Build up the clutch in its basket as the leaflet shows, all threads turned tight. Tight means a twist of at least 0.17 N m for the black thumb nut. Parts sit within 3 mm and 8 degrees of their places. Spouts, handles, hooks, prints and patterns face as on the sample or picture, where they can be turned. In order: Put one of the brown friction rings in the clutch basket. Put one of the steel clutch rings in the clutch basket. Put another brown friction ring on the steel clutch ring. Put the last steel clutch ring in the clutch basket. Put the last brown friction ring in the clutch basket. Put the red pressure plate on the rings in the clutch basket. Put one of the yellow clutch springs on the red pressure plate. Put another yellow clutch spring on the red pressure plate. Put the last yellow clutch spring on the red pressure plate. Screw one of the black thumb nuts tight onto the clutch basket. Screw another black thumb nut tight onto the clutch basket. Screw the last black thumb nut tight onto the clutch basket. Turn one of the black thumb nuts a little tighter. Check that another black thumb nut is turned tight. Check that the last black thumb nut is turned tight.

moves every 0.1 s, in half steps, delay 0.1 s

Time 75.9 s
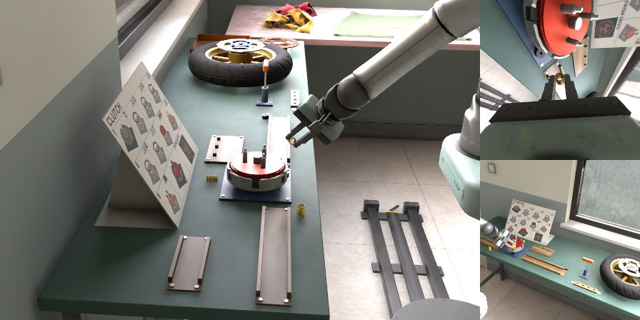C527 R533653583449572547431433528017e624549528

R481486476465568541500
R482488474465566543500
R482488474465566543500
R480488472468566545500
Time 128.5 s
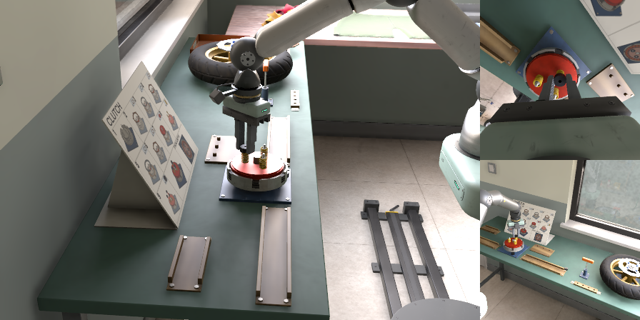C527 R504653569500600499436501577023e585556573

R498500500502608500500
R498500500502608500500
R498500500500608500500
R498500500500608502500
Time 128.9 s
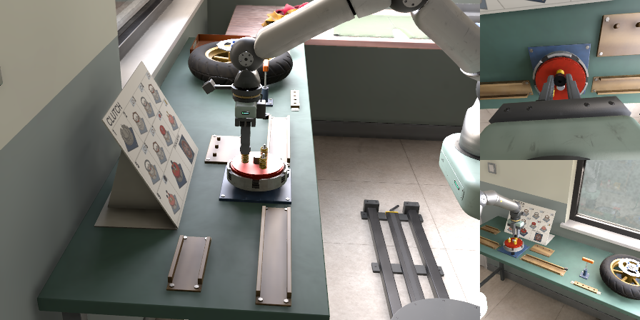C527 R504653569500600500514500599023e586557566

R498500500502608500500
R498500500502608500500
R498500500502608500500e503514463
R498500500500606500500
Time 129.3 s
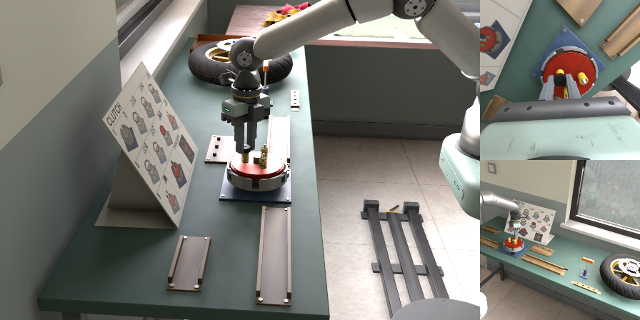C527 R504654569500600500583500556023e586559559

R498500500502608500500
R498500500502608500500
R498500500500608502500
R500500500500608502500e501522466
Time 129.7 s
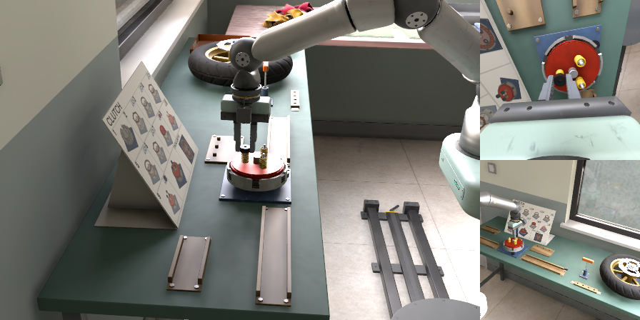C527 R504654569500600500597500477023e586562553

R500500500502608500500
R500500500502608500500
R500500500502608500500
R500500500502608500500
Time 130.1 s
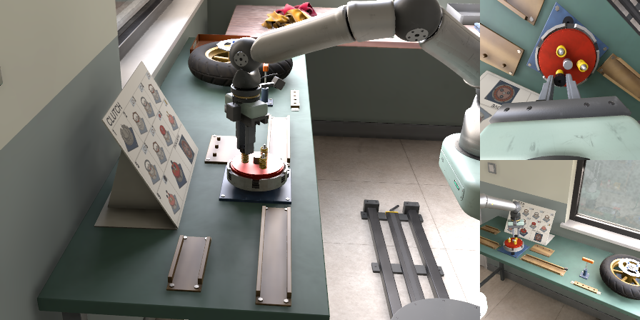C527 R504654569501600500548500412023e587567546

R500500500502608502500
R500500500502582502500
R500500500500538500500
hold
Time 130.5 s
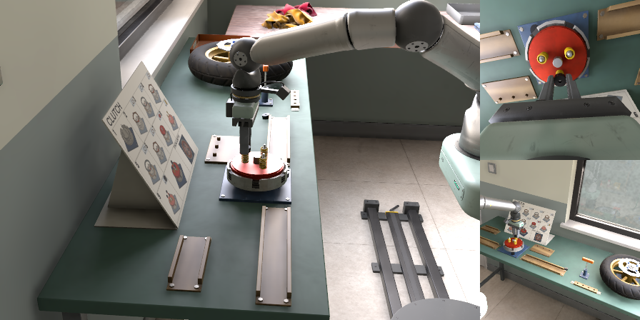C527 R504654569500600500482500402023e587571542

hold
R500500500500500500510
R500500500500500500509
hold
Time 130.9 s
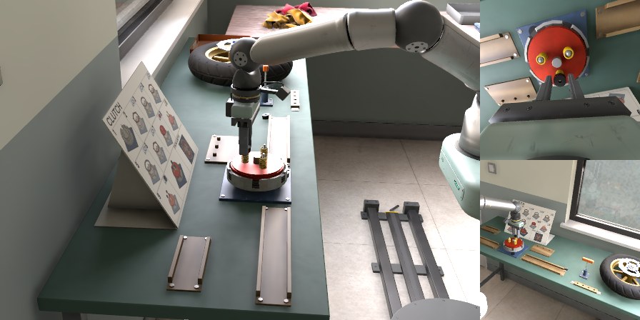C527 R504654569500600500480500402033e586571541

hold
R500500500500492500500
R500500500500454500500
R500500500500412500500e500486514
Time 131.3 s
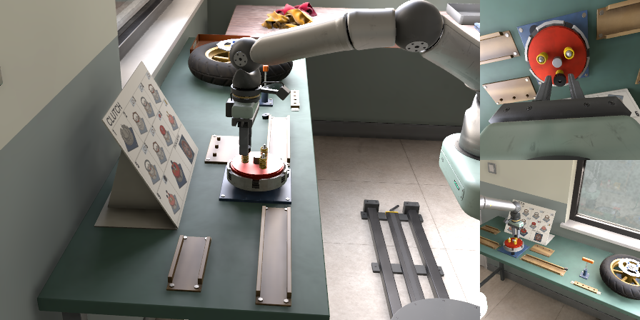C527 R504654569500600500488500401032e587571542

R500500502500394500500
R500500500500392500500
R500498500500394500500
R500500500500394500500
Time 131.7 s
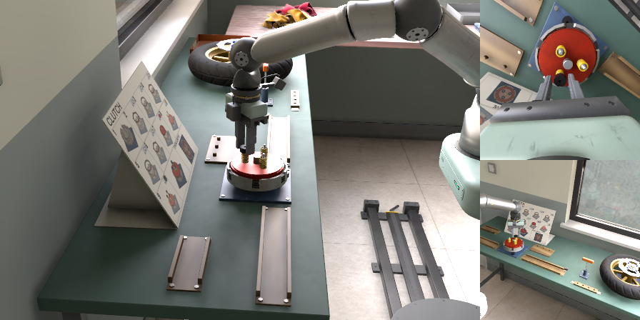C527 R504654569500600500563500422032e587567546

R500500500500392500500
R500500500500392500500e499486524
R500500500500392500500
R498500500500392500500
